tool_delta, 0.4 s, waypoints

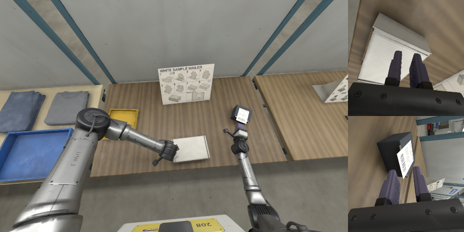R 457 776 261, 35 31 89, 13 -95 28, 26. L -14 738 94, 7 99 13, -45 -8 89, 18. Base. Head -4 66. Camera 893, 0 91 41, 100 0 0

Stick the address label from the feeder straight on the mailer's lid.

R485487522493496500500 L503513504504503510500 B500500500
